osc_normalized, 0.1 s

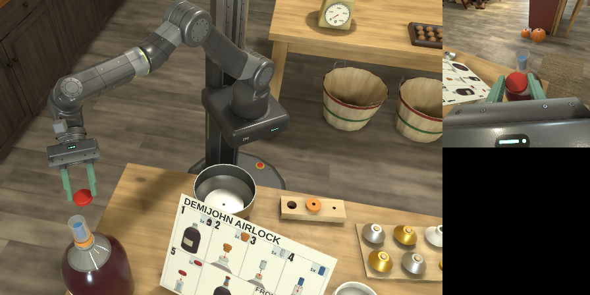R 444 -674 363, 84 -12 -53, -15 -99 -1, 42. Base. Camera 1065 -638 1118, -60 31 -73, 43 90 3

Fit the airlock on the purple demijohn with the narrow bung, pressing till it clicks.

[0.015, -0.031, 0.048, -0.006, 0.000, -0.005, 0.43, 0.000, 0.000, 0.000]
